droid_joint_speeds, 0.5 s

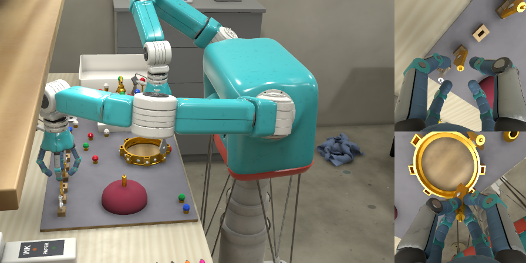R joints 125 42 -97 126 -67 62 100, 301 -63 133, -1 0 -100, -100 2 1, 0, tips 0 -7 122, 15 0 122, 0 6 123, -14 0 122. L joints 99 40 -87 66 -76 84 -46, 582 166 105, 0 0 -100, -3 -100 0, 39, tips 0 26 123, 26 0 123, 0 -26 123, -26 0 123. Torso joints 318. Base. Camera 485 1355 819, -19 -87 -45, -98 19 5

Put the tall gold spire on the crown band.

[0.04, -0.05, 0.01, 0.18, -0.07, -0.09, 0.24, 1.00, 0.000, 0.000, 0.000, 0.000, 0.000, 0.000, 0.000, 0.000, 0.000, 0.000, 0.000, 0.000, 0.00, 0.00, 0.00, 0.00, 0.00, 0.00, 0.00, 0.69, 0.000, 0.000, 0.000, 0.000, 0.000, 0.000, 0.000, 0.000, 0.000, 0.000, 0.000, 0.000, 0.000, 0.000, 0.000, 0.000]
